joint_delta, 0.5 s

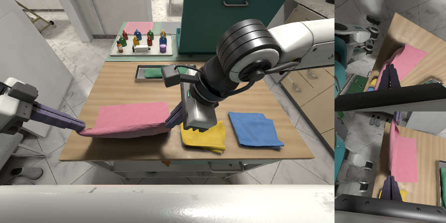R joints 104 36 -95 131 -87 63 5, 329 -8 978, 10 38 -92, 99 0 11, 2. L joints 132 94 -124 133 -70 77 163, 322 267 976, 11 -43 -89, 83 53 -16, 3. Torso joints 351. Base. Head 0 55. Camera 142 0 1309, 57 0 -82, 0 -100 0

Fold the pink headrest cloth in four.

R452480499360562511364503 L452393478400525450494503 B500500500
